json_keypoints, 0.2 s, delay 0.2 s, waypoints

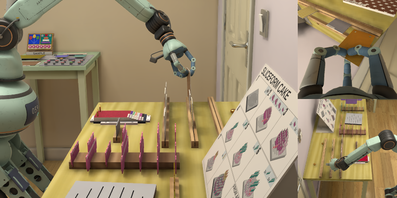R 668 -43 124, 46 -52 -72, 46 84 -31, 3, tips 0 -10 133, 9 4 133, -7 4 143. Base. Camera 602 -1570 463, -5 96 -27, 100 5 -2
{"arm": {"points": [613.0, 19.3, 210.6, 663.0, -52.0, 127.3, 673.3, -33.2, 120.5], "thumb": [0.0, -9.6, 132.9], "index": [8.8, 3.7, 132.6], "middle": [-7.5, 4.4, 143.5]}, "base": [0.0, 0.0, 0.000]}

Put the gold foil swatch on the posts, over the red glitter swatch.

{"arm": {"points": [634.9, 46.9, 293.1, 662.9, -21.3, 197.8, 670.6, -4.1, 190.0], "thumb": [0.0, -9.2, 132.9], "index": [8.1, 4.3, 132.5], "middle": [-0.5, 0.2, 138.9]}, "base": [0.1, -0.1, 0.000]}
